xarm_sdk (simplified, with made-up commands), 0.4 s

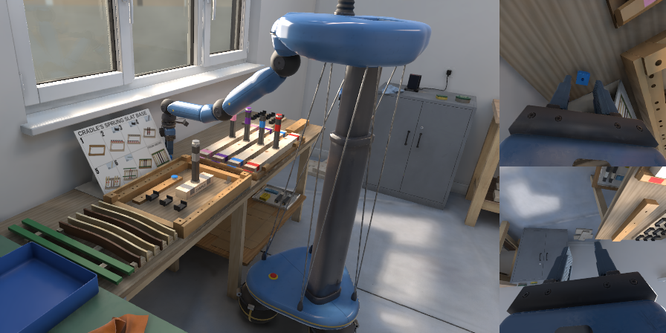R 386 -473 242, 44 -38 -81, 65 76 0, 44. L 599 486 42, 0 0 -100, -98 19 0, 42. Base. Camera -1101 1129 790, 76 -51 -41, -53 -85 7
right.set_servo_cartesian([386.1, -473.2, 242.4, 180.0, 35.5, 139.4])
right.set_gripper_position(395)
left.set_servo_cartesian([599.4, 486.3, 42.5, -180.0, 0.2, -101.0])
left.set_gripper_position(383)
base.move(0.0, 0.0, 0.0)

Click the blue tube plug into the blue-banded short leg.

right.set_servo_cartesian([386.2, -473.2, 242.3, 180.0, 35.5, 139.4])
left.set_servo_cartesian([599.9, 485.8, 31.7, -180.0, 0.1, -101.0])
base.move(0.2, -0.1, 0.0)
